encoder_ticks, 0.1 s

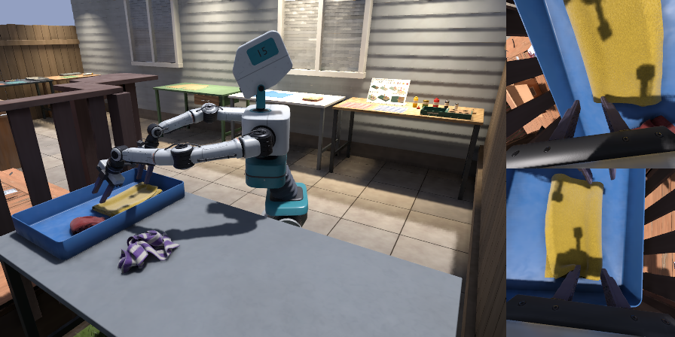R joints 97 -5 -118 40 -67 59 -20, 667 27 63, 29 17 -94, 86 -48 18, 48. L joints 85 23 -88 42 -100 52 -96, 777 249 73, 56 -8 -82, -72 44 -54, 50. Torso joints 308. Base. Camera -50 1540 739, 9 -93 -37, -100 -10 -1
3153,1988,707,2503,1282,2714,1820,48,3012,2314,1046,2524,906,2641,951,50,308,0,0,2048

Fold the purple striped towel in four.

3185,1992,711,2513,1301,2752,1820,48,3047,2327,1048,2545,918,2702,951,50,308,0,0,2048
